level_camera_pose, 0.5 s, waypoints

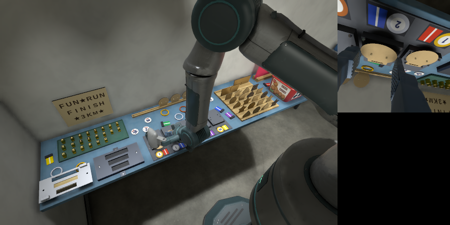R 1 685 498, -37 76 53, -87 -9 -49, 60. Base. Camera 733, 0 73 68, 100 0 0
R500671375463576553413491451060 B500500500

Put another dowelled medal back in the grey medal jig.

R500674375463576553413491452054
